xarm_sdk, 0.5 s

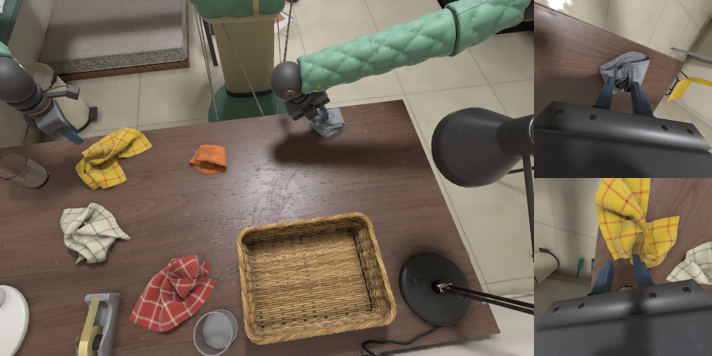R 548 -485 111, 0 0 -100, 85 52 0, 34. L 514 209 60, -9 52 -85, -13 84 53, 30. Base. Camera 997 16 740, -40 2 -92, 9 100 -1
right.set_servo_cartesian([548.0, -485.0, 110.6, -180.0, -0.3, 121.6])
right.set_gripper_position(261)
left.set_servo_cartesian([513.8, 208.7, 60.3, 148.1, -0.6, -171.0])
left.set_gripper_position(231)
base.move(0.0, 0.0, 0.0)

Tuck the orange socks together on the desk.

right.set_servo_cartesian([547.9, -484.8, 110.8, -180.0, -0.3, 121.6])
left.set_servo_cartesian([523.3, 178.4, 99.9, 160.0, -2.7, -182.6])
left.set_gripper_position(254)
base.move(0.0, 0.1, 0.0)
